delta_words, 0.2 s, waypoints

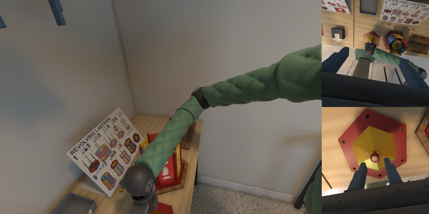R -105 606 285, 0 100 1, 29 -1 96, 38. L -267 -36 361, 0 100 0, 39 0 92, 110. Base. Camera 710, -5 48 88, 100 9 0

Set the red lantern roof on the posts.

R left 1 down 14 near 1 tipaway 0 L right 0 tipaway 0 B500500500
